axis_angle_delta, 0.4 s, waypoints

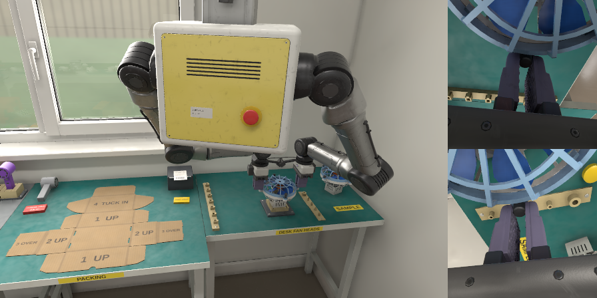R 438 -263 882, 0 0 -100, 96 29 0, 11. L 381 -84 882, 0 0 -100, -96 -28 0, 11. Base. Camera -720 -105 1540, 90 14 -41, 17 -99 3

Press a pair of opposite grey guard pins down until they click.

right position: 0.0 0.0 0.2; rotation: 0.73 0.67 0.14 0.1; gripper: 0.7
left position: 0.0 0.0 0.2; gripper: 0.7
base: 0.0 0.0 0.0
